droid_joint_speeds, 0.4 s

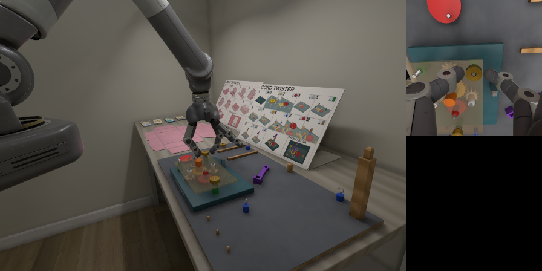R joints 2 37 -22 115 16 38 -10, 517 -168 88, 0 0 -100, 75 -66 0, 31, tips 0 -29 176, 30 120 161, 0 26 178, -30 122 160. Torso joints 803. Base. Camera -63 -547 374, 79 52 -32, 53 -85 -8

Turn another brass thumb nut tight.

[0.43, -0.06, 0.52, -0.01, -0.61, -0.08, -1.53, 0.79, 0.000, 0.000, 0.000, 0.000, 0.005, -0.005, 0.000, 0.000, 0.000, 0.000, 0.003, -0.002, 0.000, 0.000, 0.000, 0.000]
